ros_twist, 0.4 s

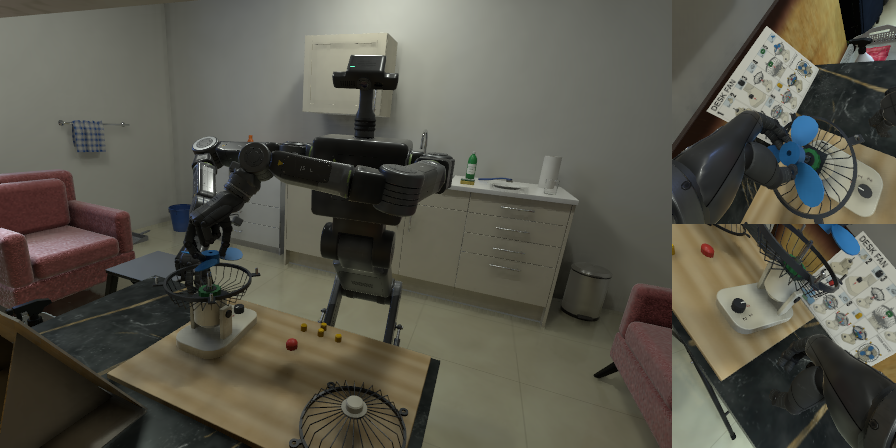R 344 -361 809, 0 1 -100, 95 30 0, 38, tips 15 20 124, 23 73 125, 6 73 125, -10 40 66, -22 39 60. L 484 -217 982, 0 0 -100, -77 64 0, 30, tips 15 -22 124, 24 -68 125, 6 -66 125, -10 -43 56, -22 -42 51. Base. Camera 1086 239 1267, -92 -27 -28, -30 95 6

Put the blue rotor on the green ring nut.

right_twist: {linear: {x: 0.000, y: 0.000, z: 0.000}, angular: {x: 0.00, y: 0.00, z: 0.00}}
right_gripper: {position: 0.038}
right_thumb: {thumb_x: 0.000, thumb_y: 0.000, thumb_z: 0.000}
right_index: {index_x: 0.000, index_y: 0.000, index_z: 0.000}
right_middle: {middle_x: 0.000, middle_y: 0.000, middle_z: 0.000}
right_ring: {ring_x: 0.000, ring_y: 0.000, ring_z: 0.000}
right_little: {little_x: 0.000, little_y: 0.000, little_z: 0.000}
left_twist: {linear: {x: -0.001, y: -0.005, z: 0.000}, angular: {x: 0.00, y: 0.00, z: 0.00}}
left_gripper: {position: 0.015}
left_thumb: {thumb_x: 0.000, thumb_y: 0.000, thumb_z: 0.000}
left_index: {index_x: 0.000, index_y: 0.000, index_z: 0.000}
left_middle: {middle_x: 0.000, middle_y: 0.000, middle_z: 0.000}
left_ring: {ring_x: 0.000, ring_y: 0.000, ring_z: 0.000}
left_little: {little_x: 0.000, little_y: 0.000, little_z: 0.000}
cmd_vel: {linear: {x: 0.000, y: 0.000}, angular: {z: 0.000}}
